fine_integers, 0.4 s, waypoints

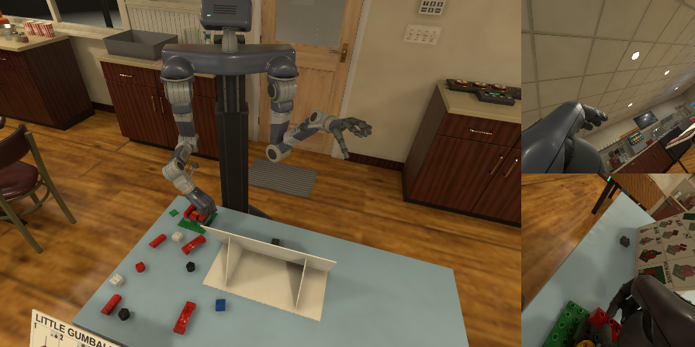R 348 -128 49, 0 2 -100, 49 87 1, 4, tips 19 33 106, 18 58 108, 6 45 62, -10 42 56, -22 42 51. L 466 389 449, 90 24 -37, -36 -9 -93, 96, tips 15 12 123, 21 -106 124, 4 -106 125, -13 -107 122, -28 -104 102. Base. Camera 1244 -9 955, -78 10 -61, 10 99 3
34762,-12843,4914,-7927,-30343,-224,367,1904,3326,10635,1819,5846,10836,643,4540,6244,-977,4231,5592,-2160,4172,5093,46632,38949,44858,-16295,12514,-8405,9600,1504,1203,12307,2111,-10570,12422,401,-10624,12529,-1255,-10688,12155,-2816,-10439,10221,0,0,0

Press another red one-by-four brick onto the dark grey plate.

34800,-12832,4662,-5799,-30603,128,0,1994,4804,9830,2090,4292,9889,646,4502,6266,-991,4221,5602,-2107,4130,5126,46692,38944,44829,-16300,12517,-8402,9600,1501,1199,12308,2112,-10567,12423,401,-10621,12530,-1257,-10690,12154,-2817,-10437,10222,13,3,2
